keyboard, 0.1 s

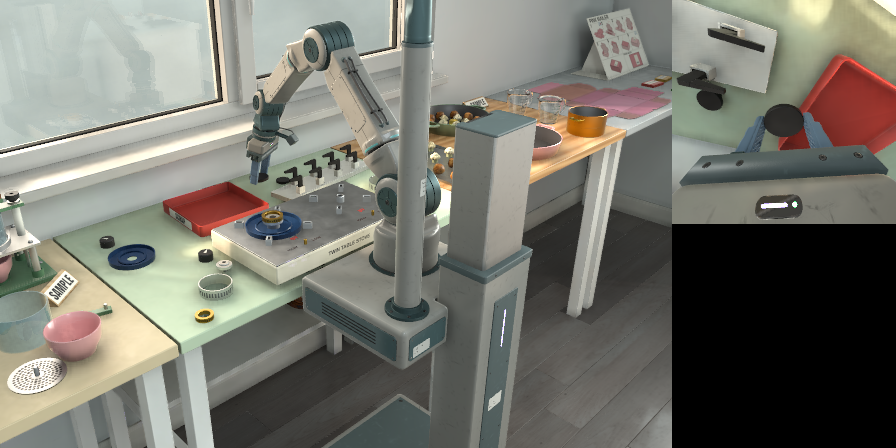R -231 720 1778, -19 98 7, -34 0 -94, 54. Base. Camera 795, -1 44 90, 100 1 0

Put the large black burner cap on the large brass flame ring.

> d5 r7 s23 q2 x12
